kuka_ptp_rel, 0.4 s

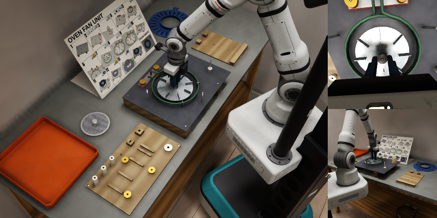R joints -40 24 121 0 36 15, 400 281 111, 0 0 -100, 43 -90 0, 25. Torso joints 493. Base. Camera -401 826 1170, 52 -32 -79, -52 -85 0

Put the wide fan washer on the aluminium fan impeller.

PTP_REL {A1 0.01, A2 1.12, A3 0.27, A4 -0.01, A5 -1.40, A6 0.01}
GRIP(12.6)
